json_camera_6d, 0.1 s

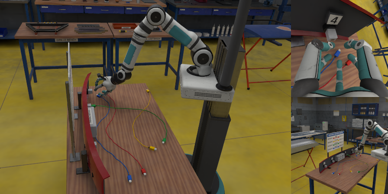R -311 -54 1725, -72 34 61, 60 -13 79, 50, tips 0 -33 147, 32 -10 147, 20 27 147, -20 27 147, -31 -10 147. Base. Camera 910, 7 -87 -50
{"arm": {"position": [-0.311, -0.054, 1.725], "rotation": [-0.346, -0.932, 0.108, 0.603, -0.132, 0.787], "gripper": 0.050, "thumb": [0.000, -0.033, 0.147], "index": [0.032, -0.010, 0.147], "middle": [0.020, 0.027, 0.147], "ring": [-0.020, 0.027, 0.147], "little": [-0.031, -0.010, 0.147]}, "base": [0.000, 0.000, 0.000]}

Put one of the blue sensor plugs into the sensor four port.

{"arm": {"position": [-0.314, -0.054, 1.732], "rotation": [-0.324, -0.938, 0.122, 0.632, -0.119, 0.766], "gripper": 0.050, "thumb": [0.000, -0.033, 0.147], "index": [0.032, -0.010, 0.147], "middle": [0.020, 0.027, 0.147], "ring": [-0.020, 0.027, 0.147], "little": [-0.031, -0.010, 0.147]}, "base": [0.000, 0.000, 0.000]}
